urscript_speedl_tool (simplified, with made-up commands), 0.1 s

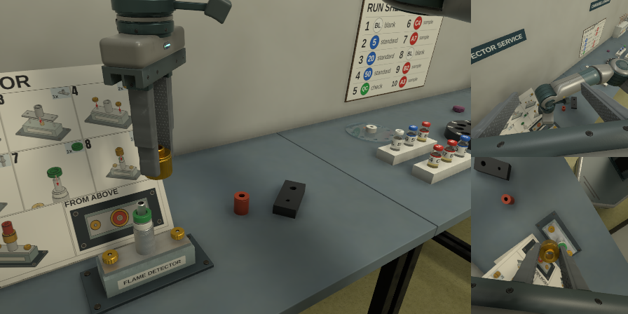R -100 225 424, 0 100 0, -22 0 -98, 37. L -97 -188 319, 13 55 82, 99 -6 -12, 128. Camera 402, 1 46 89, 100 -3 0

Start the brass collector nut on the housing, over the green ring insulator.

right: speedl(in_tool([-0.030, 0.065, 0.109, 0.02, -0.03, -0.33]), a=5)
right: rq_move(201)
left: speedl(in_tool([0.000, 0.000, 0.000, 0.00, 0.00, 0.00]), a=5)
left: rq_move(0)
